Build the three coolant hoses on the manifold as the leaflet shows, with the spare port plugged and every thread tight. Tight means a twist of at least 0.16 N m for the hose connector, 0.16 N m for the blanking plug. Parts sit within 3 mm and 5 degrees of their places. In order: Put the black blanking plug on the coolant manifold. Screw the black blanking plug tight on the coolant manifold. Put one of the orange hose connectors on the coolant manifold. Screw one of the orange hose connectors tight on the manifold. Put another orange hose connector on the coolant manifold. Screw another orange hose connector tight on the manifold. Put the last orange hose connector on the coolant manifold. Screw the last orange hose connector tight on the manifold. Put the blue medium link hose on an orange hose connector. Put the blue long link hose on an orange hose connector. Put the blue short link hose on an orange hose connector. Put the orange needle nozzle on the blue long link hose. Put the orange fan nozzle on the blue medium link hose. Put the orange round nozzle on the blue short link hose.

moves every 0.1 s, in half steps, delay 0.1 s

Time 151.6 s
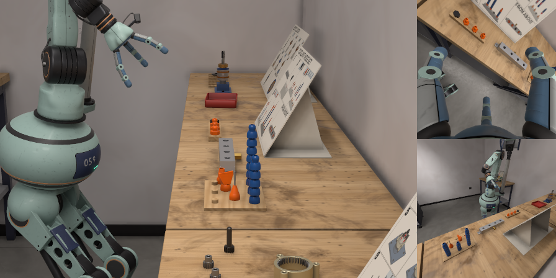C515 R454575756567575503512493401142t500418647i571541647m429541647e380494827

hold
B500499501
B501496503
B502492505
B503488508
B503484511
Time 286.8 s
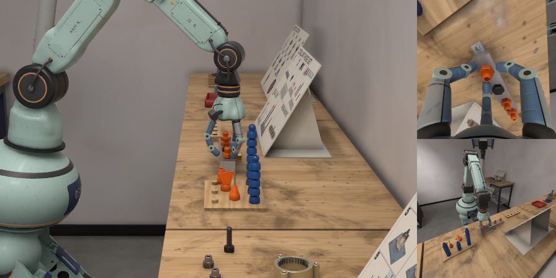C515 R514621688500600500442500581041t500471646i525514646m475514647e445507701

hold
hold
Rt500504500i496498500m504498500
hold
Rt500504500i496498500m504498500
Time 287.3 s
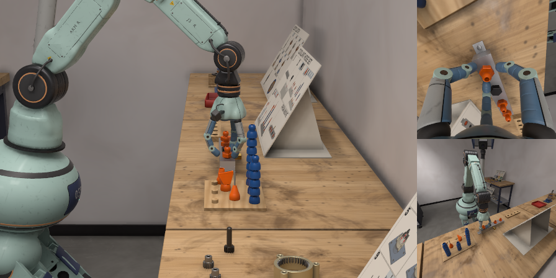C515 R514621688500600500439500579035t500474646i522513646m478513647e445507701

Rt500504500i496498500m504497500
R500500500501502498500t500504500i496498500m504497500
Rt500504500i496498500m504497500
Rt500504500i501500500m501500500
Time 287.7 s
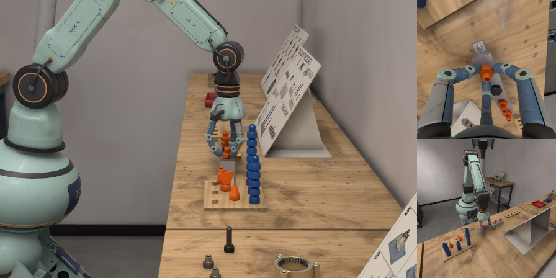C515 R514621688501600500440500580028t500478646i519511647m481511647e445507701

R500502500499504502500t500503498i494497497m506497497
R500502500499522502500t500511495i484491492m517490491
R500500500500544500500t500518490i475486485m525485484
R500500500500574500500t500515493i480489489m520488488
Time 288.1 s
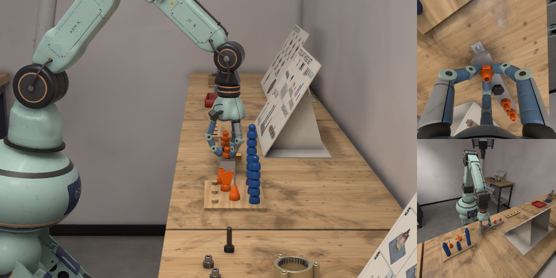C515 R514621688500600500454500589024t500480646i518509646m484510646e445507701

R500500500500598500500i479490489
R500498500500610500500t500516493i476491487m520485487
R500498500499612502500t500518491i473491485m521483485
R500500500499614502500t500519490i471490483m523481483
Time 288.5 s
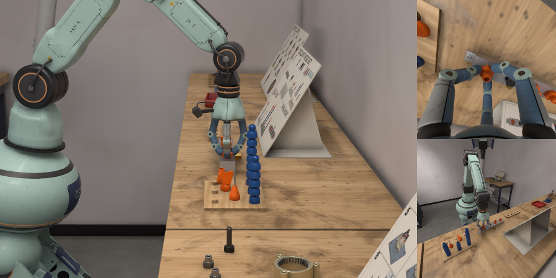C515 R514621688500600500532500595022t500481645i518507646m485511646e445507701

R500498500500612500500
R500498500500612500500i472491483
R500500500499614502500i472491483
R500498500499614502500
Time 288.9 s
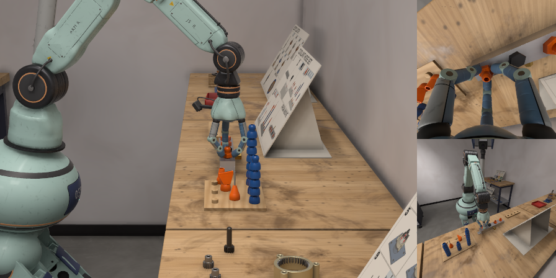C515 R514622688500600500593500538022t500481645i518508645m485511646e445507701

R500498500497612501500
R500498500498614499500
R500498500500614500500i471492483m522481483
R500498500500614500500
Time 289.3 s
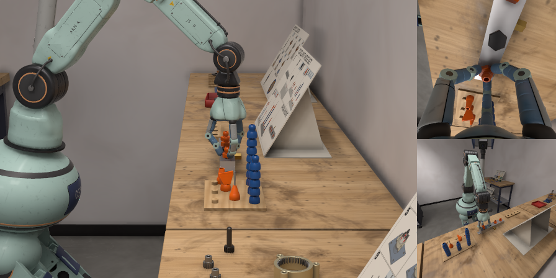C515 R514622688500600500589500454022t500481645i517508645m485510646e445507701

R500498500499612502500
R500498500499612502500
R500498500500612500500
R500498500498614499500
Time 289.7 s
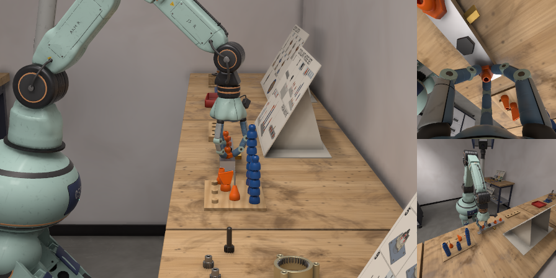C515 R514622688500600501523501403022t500481645i516509645m484510646e445507701

R500498500497612501500
R500498500499612502500
R500498500500612500500
R500498500500612500500
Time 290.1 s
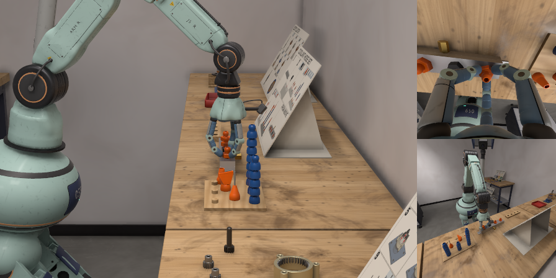C515 R514622688500600500441500419022t500481645i516510645m483510646e445507701

R500498500499612502500i474490485m524481483
R500498500499612502500
R500498500499604502500
R499498502499566502500
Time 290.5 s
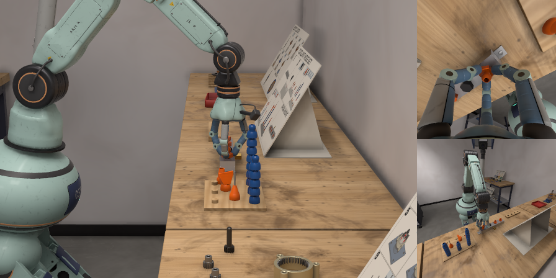C515 R514622688500600501401500488022t500481645i515510645m483510646e445507701

R499500502500524500500
hold
hold
R502498501t500515493i480492489m519486488
R502498501500498500500t500505498i493497497m507494497
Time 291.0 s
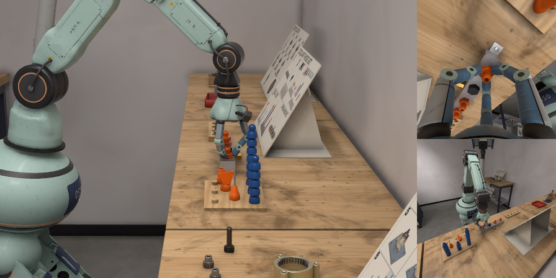C515 R514622688500600501400500499022t500481645i515510645m483510646e445507701

Rt500499500i501500500m499500500
R500498500500494500500t500497500i502501500m497501500
R500500500500478500500t500495500i503502500m496502500
R500500500500456500500t500492500i506504500m494504499
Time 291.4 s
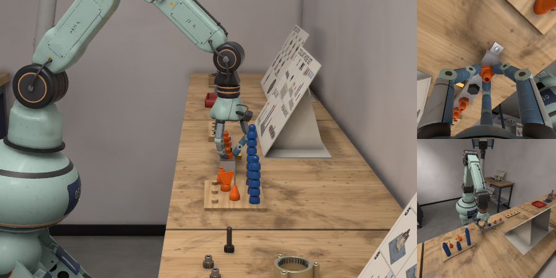C515 R514621688500600501400500497026t500479646i518511646m481511647e445507701

R500500500500424500500t500494501i508503500m495503500
R500500500501398498500i505502500
R500500500501388498500
R500500500501386498500
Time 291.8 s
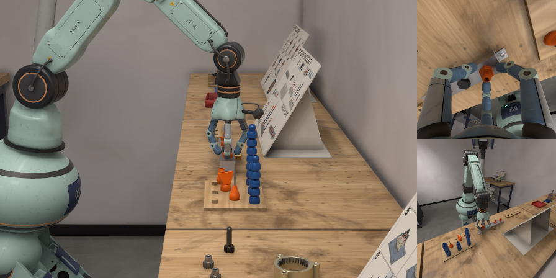C515 R514621688500600500423500437041t500472646i525514646m476514646e445507701

R500500500500386500500
R500500500500388500500
R500500500503388499500
R500500500503386499500
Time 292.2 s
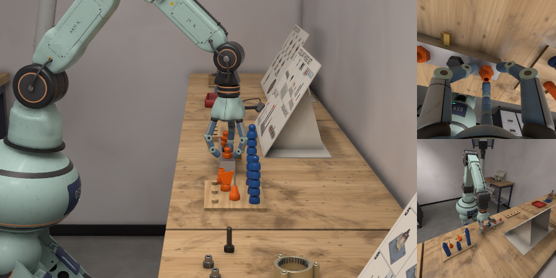C515 R514621688500600500498500400041t500472647i525515646m475514646e445507701

R500500500500384500500
R500500500500386500500
R500500500503386499500
R500500500503386499500
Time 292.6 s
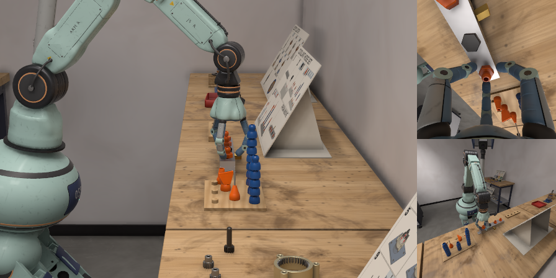C515 R514621688500600500576500435041t500472647i525515646m475514646e445507701

R500500500501386498500
R500500500500386500500
R500500500500386500500
R500500500501384498500
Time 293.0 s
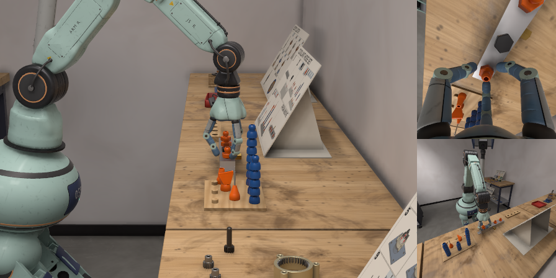C515 R514621688500600500600500505041t500472647i525515646m475514646e445507701

R500500500501386498500
R500500500500386500500
R500500500500386500500
R500500500500386500500
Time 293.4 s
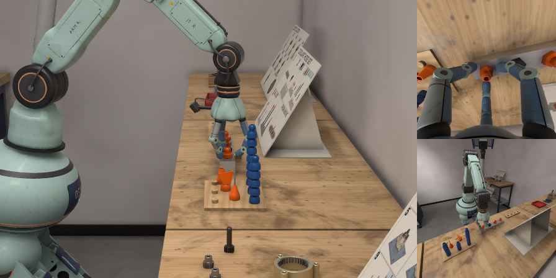C515 R514621688500600500551500586041t500472647i525515646m475514646e445507701

R500500500501386498500
R500500500503386499500
R500500500500386500500
R500500500500394500500
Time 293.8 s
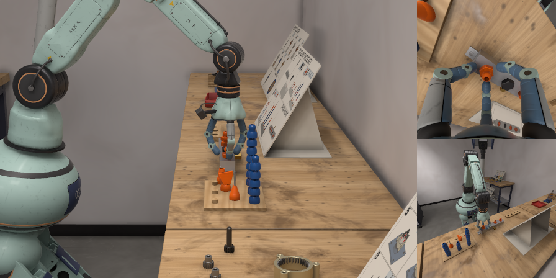C515 R514621688500600500467500594041t500472647i525515646m475514646e445507701

R500500500500434500500
hold
hold
R500500500500500500500
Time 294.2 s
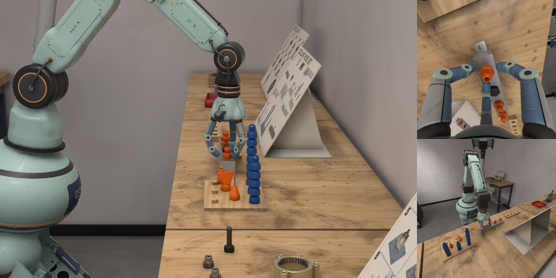C515 R514621688500600500432500574041t500472647i525515646m475514646e445507701

hold
Rt500505500i497498500m504498500
hold
R499500502t500505500m504498500
R499500502501502498500t500505500i497498500m504498500
Rt500505500i497498500m504498500
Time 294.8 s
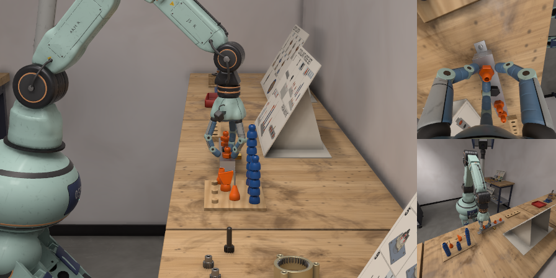C515 R514621689500600500433500574032t500477647i522513646m479512646e445507701

Rt500501500i497498501m504498500
Rt500499500i497498501m504498500
Ri496498500m500500499
R498502499499504502500t500510496i491495495m510494495
